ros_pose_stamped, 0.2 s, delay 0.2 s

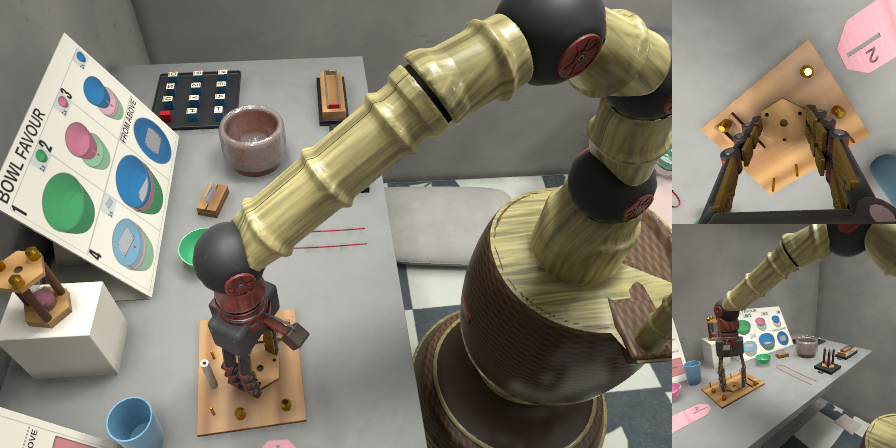R 613 203 31, 0 0 -100, 53 85 0, 57. Camera 520 569 801, -5 -64 -77, -100 8 0
pose: {position: {x: 0.6128, y: 0.2029, z: 0.0309}, orientation: {x: -0.274, y: -0.962, z: 0.000, w: 0.001}}
gripper: {position: 0.0569}

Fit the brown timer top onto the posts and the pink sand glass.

pose: {position: {x: 0.6125, y: 0.1996, z: 0.1136}, orientation: {x: -0.272, y: -0.962, z: -0.002, w: -0.005}}
gripper: {position: 0.0476}
